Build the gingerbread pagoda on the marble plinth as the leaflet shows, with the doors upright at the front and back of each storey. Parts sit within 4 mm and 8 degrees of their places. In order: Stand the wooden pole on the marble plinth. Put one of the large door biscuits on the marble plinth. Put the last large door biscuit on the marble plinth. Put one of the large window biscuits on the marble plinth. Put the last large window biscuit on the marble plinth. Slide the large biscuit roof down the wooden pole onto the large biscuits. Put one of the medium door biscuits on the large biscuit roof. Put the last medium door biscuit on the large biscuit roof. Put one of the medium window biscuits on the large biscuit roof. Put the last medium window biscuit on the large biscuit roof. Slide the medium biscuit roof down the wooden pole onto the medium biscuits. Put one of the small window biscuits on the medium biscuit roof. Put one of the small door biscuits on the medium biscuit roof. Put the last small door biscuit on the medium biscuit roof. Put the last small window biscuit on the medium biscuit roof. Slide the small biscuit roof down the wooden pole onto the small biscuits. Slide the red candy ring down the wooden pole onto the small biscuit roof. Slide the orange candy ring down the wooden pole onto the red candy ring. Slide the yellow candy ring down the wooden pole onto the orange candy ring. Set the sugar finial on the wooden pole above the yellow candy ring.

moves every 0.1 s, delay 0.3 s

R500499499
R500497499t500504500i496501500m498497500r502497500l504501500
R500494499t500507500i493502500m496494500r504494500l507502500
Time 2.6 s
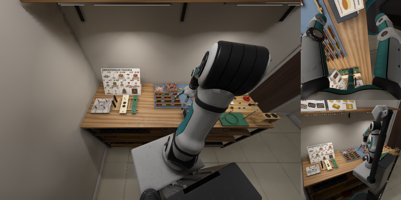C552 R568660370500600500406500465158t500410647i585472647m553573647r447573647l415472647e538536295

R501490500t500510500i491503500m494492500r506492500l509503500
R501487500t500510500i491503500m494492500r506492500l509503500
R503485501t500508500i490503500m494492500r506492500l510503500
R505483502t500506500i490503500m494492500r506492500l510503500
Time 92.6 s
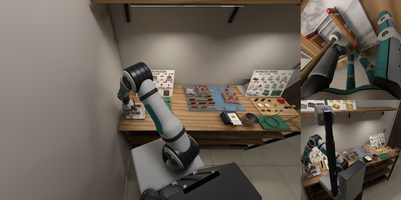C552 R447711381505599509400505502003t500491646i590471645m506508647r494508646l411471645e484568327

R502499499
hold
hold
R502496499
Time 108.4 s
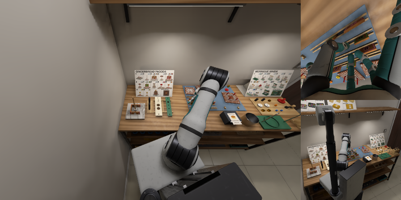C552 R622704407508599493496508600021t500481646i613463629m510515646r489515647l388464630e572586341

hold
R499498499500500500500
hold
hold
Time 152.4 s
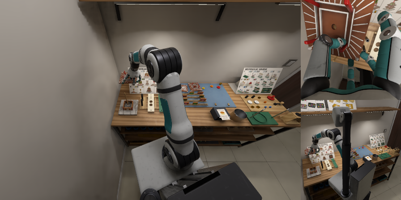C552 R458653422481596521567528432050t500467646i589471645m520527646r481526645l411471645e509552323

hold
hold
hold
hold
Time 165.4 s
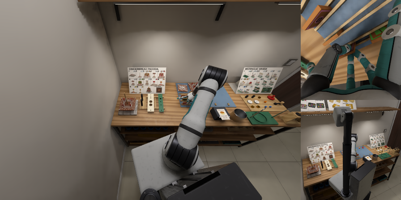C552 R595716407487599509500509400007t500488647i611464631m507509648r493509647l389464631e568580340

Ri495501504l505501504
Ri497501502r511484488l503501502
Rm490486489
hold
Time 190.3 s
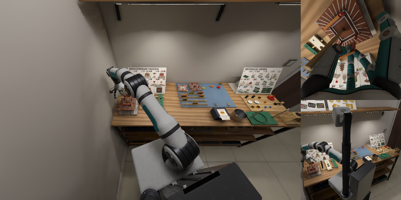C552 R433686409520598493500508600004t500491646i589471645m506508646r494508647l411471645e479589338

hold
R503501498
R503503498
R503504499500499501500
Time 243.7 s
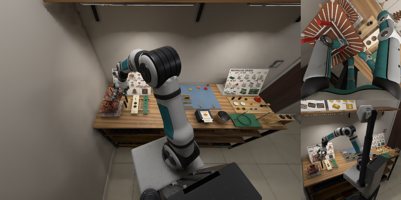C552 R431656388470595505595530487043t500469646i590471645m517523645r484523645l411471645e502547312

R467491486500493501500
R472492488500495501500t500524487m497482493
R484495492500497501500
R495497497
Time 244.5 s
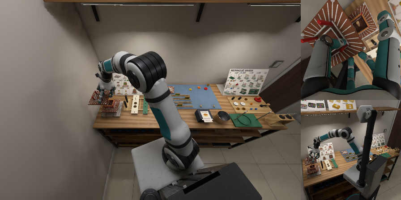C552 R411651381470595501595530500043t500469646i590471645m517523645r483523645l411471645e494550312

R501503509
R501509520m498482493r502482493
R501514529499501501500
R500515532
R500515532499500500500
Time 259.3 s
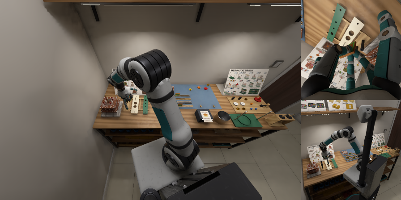C552 R444668380515597519406508533004t500491646i590470645m506508647r494508646l410471645e493549308

R444498486500489501500
R447500493500490501500
R451502500501491501500
R456504508501493501500
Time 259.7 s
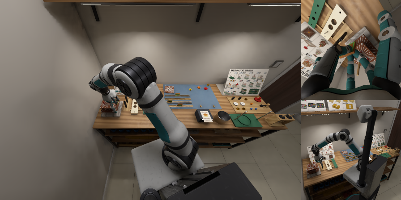C552 R418667372512597522401509514004t500491646i590470645m506508647r494508646l410471645e482555307

R462505516501495501500
R470507523501497501500
R479508527501498501500
R486508528
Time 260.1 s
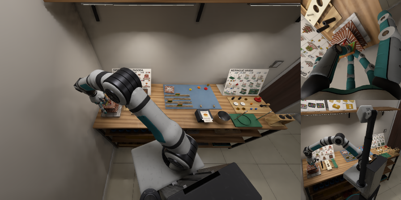C552 R398668374509597524400508503004t500491646i590470645m506508647r494508646l410471645e471567310

R491507527501500500500
R495505520
R499502509501500501500
hold
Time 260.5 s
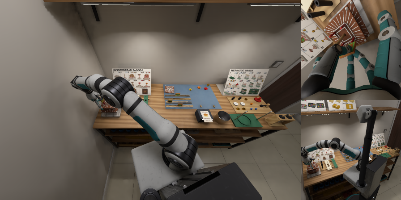C552 R388672385508597525400508500004t500491646i590470645m506508647r494508646l410471645e464581317

hold
hold
hold
hold
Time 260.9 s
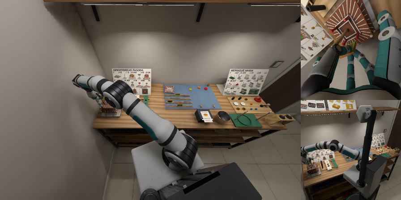C552 R387673389508596525400508501004t500491646i590470645m506508647r494508646l410471645e464583318

R502499500
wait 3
R503500500
R504502500501500500500
R505503500
R504503499
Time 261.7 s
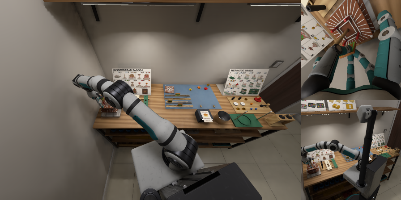C552 R387673389508596526400508501004t500491646i590470645m506508647r494508646l410471645e464583318

R502502500
R502501500
R502501499
hold
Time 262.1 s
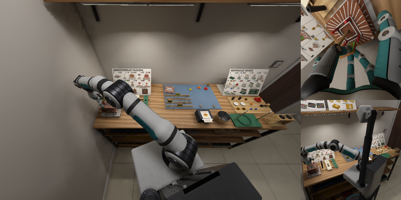C552 R388675389508596526400508501004t500491646i590470645m506508647r494508646l410471645e464583318

R501499498
R501500498
R502502498
R502504500499500500500
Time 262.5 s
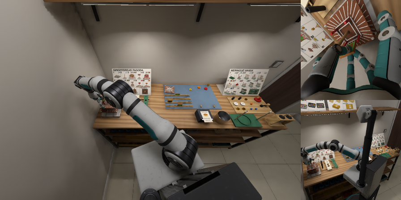C552 R389676389508596526400508501004t500491646i590470645m506508647r494508646l410471645e464583318

R502504501498500500500
R501505501497500500500
R501504501497501501500
R502504500
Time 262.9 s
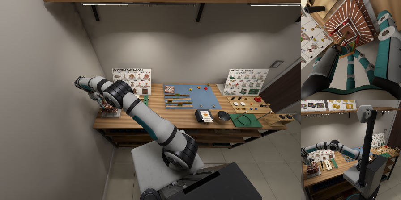C552 R388677389508596525400508501004t500491646i590470645m506508647r494508646l410471645e464584319

R502504500499500500500
R502505499
R502505500
R502504500
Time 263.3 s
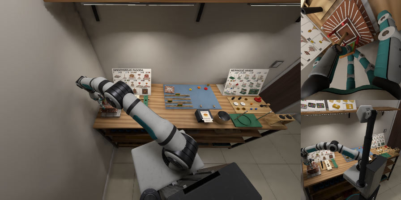C552 R389679390508597522400508501004t500491646i590470645m506508647r494508646l410471645e464586320

R501504499
R501504499
R501504499
R502502499
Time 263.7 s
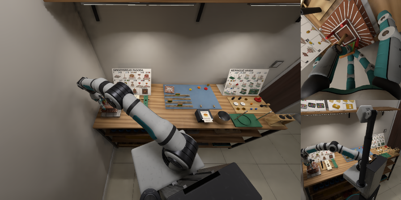C552 R389682390508597522400508501004t500491646i590470645m506508647r494508646l410471645e463588320

R502500499
hold
hold
hold
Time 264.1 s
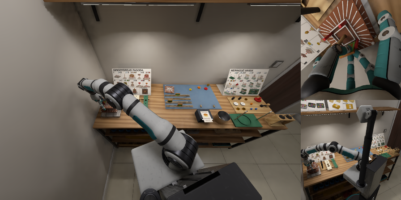C552 R389684390508597522400508501004t500491646i590470645m506508647r494508646l410471645e463589320

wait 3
R502499499499500500500
R502501499
R502504499t500518488i499501500m491485489r510485489l501501500
R501504499499500501500
R501504499
R502504500499500500500
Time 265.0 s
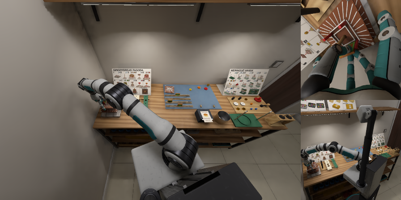C552 R389685390508597521400508501004t500491646i590470645m506508647r494508646l410471645e463590321

R501499499500500500500
R502499499
hold
hold
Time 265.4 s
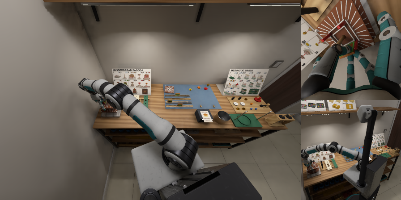C552 R388685390507598520400507501004t500491646i589471645m506508647r494508646l411471645e462591321

hold
hold
R502496499501500500500
R502493499
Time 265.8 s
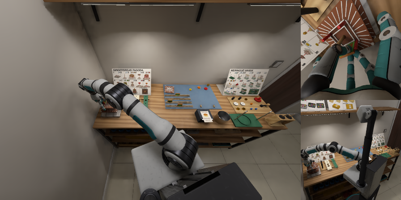C552 R388685390507598520400507501004t500491646i589471645m506508647r494508646l411471645e463590321

R502493499
hold
hold
hold
R501499499
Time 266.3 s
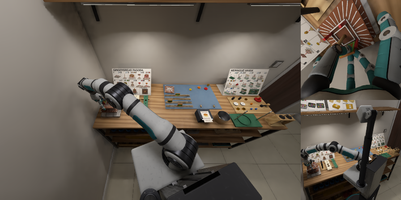C552 R389684390507598521400507501004t500491646i589471645m506508647r494508646l411471645e463589321

R501499499501500500500
R501500499
R501501499
hold
hold
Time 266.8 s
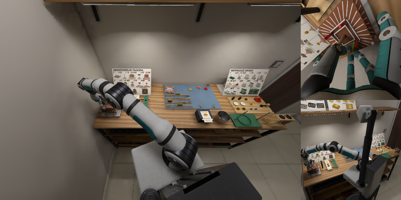C552 R388684390508597522400508501004t500491646i589471645m506508647r494508646l411471645e463589320

hold
R502500499
R501503499
R501504500
R501504500499500501500
R501502500498500501500
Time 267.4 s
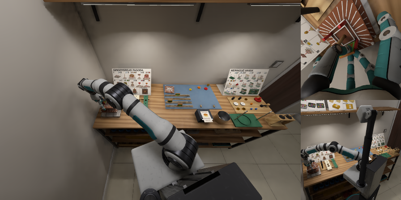C552 R388684390508597522400508501004t500491646i589471645m506508647r494508646l411471645e463589320

hold
hold
Rt500514491m492488492r508487491
Rt500506497m497495497r503495497
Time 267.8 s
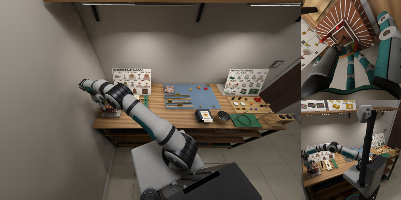C552 R388686390507598520400507501004t500491646i589471645m506508647r494508646l411471645e462591321

Rt500499500m500501500r500501500
hold
Rt500500499m500500499r500501499
Rt500500499m501500499r500500499
Rt500498500i502499499m502502500r499502500l498499499
Rt500495500i508497496m503504500r498503500l492497496
Rt500494500i515495491m502503500l485495491
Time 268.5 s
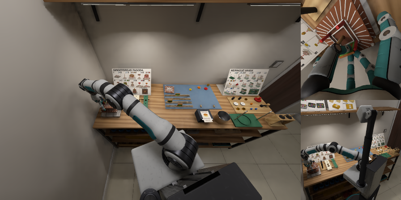C552 R388687390507598520400507501008t500489646i589471645m507510647r493510646l411471645e462591321

Rt500497500i516495490l484495490
Ri514495490l486495490
Ri510497493l490497493
Ri506498495l494498495
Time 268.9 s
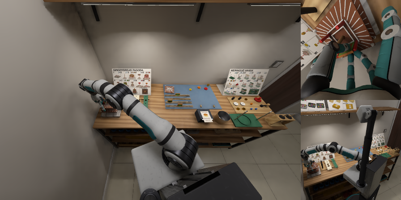C552 R388687390507598520400507501016t500483646i602467638m510513647r491513646l398467638e462591321

Ri503499497l497499497
hold
R502497499t500499500i501500499m501502500r499502500
R501487499t500498500
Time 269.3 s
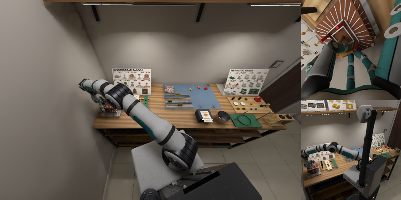C552 R388687390507598520400507501016t500484646i611464630m510513647r491513646l389464630e462591321

R500474498500501500500r499502500
R495462499500502500500
R491456501500504500500l499500500
R504452506500508500500
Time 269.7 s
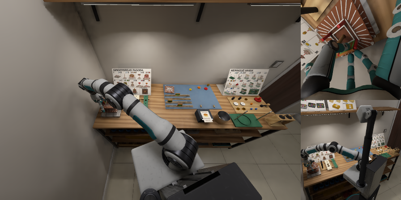C552 R388681389507598520400507501020t500482646i612464629m511515647r490514646l388464629e463588320

R525453510499512500500
R547465514499513500500
R561483516500513500500
R567497516500513499500
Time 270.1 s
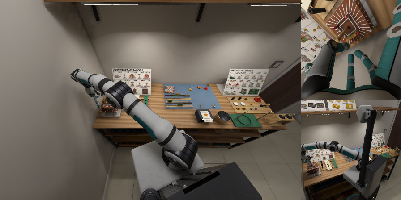C552 R390663392509598519401507512021t500482646i612464629m511515647r490515646l387464629e466583320

R567503515499513499500
R566507515499513500500
R566508515500514500500
R566511515500514499500
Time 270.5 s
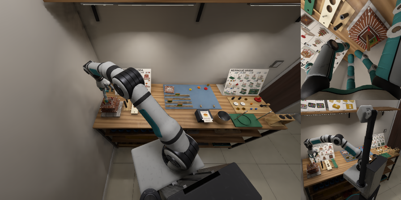C552 R416659399513598516405507531021t500482646i612464629m511515647r490515646l387464629e479568321

R565513516500514499500
R564515516500514500500
R564517516500514500500
R564518516500515499500
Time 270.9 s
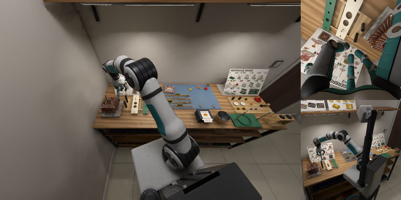C552 R444664406516598513413507550021t500482646i612464629m511515647r490515646l387464629e491561324

R564519516500515499500
R564520516500515500500
R564519516500515500500
R563519515500515499500
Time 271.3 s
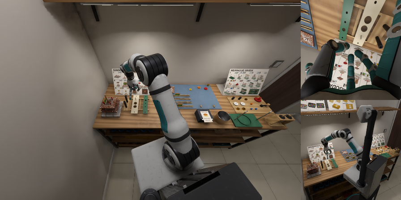C552 R467671412518598509425508565021t500482646i612464629m511515647r490515646l387464629e498559327

R563519515500515499500
R563520516500515500500
R563519517500515500500
R561519516500515499500
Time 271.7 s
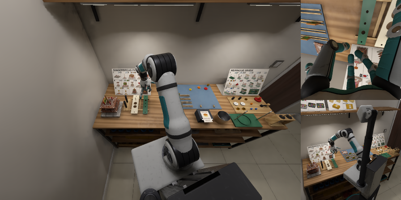C552 R497681419520598504443508582021t500482646i612464629m511515647r490515646l387464629e510563336

R557518515501515499500
R554517513501514500500
R552515513500513500500
R550515513500512499500
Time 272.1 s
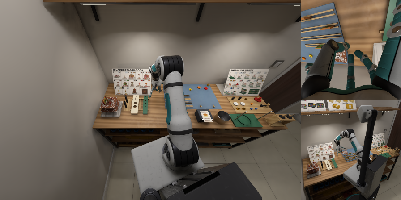C552 R519689426520598499460509591021t500482646i612464629m511515647r490515646l387464629e518568342

R548515513501511499500
R545514512501510499500
R544512511500510500500
R542512511500510500500
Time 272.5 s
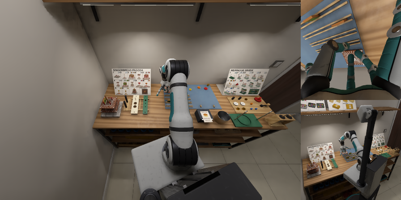C553 R541696432520598496478509597021t500482646i612464629m511515647r490515646l387464629e528576349

R540512510500509499500
R536511509500508499500
R532510508501507499500
R521506505501505500500
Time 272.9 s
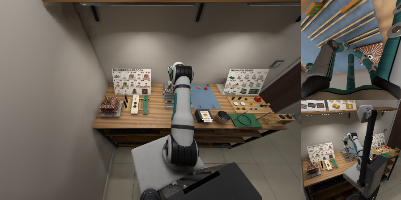C553 R562703437519598492495509599021t500482646i612464629m511515647r490515646l387464629e539590355

hold
hold
hold
hold
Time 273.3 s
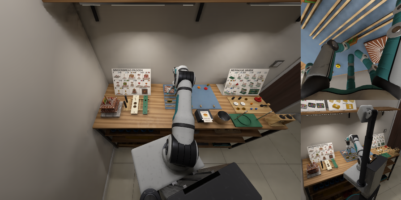C553 R571706440518598491502509600021t500482646i612464629m511515647r490515646l387464629e543597356

hold
R499499498
R498499498
hold
hold
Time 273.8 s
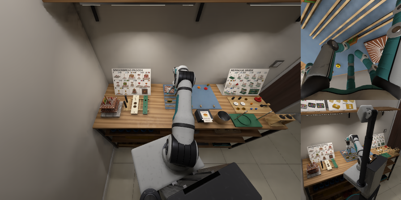C553 R570706440519598491502509600021t500482646i612464629m511515647r490515646l387464629e543597356

hold
R500510499
R500521499500499500500
R499525498
R500519499
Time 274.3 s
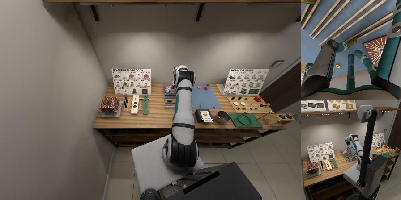C553 R570706440519598491502509600021t500482646i612464629m511515647r490515646l387464629e543597357

R500511499
hold
hold
hold
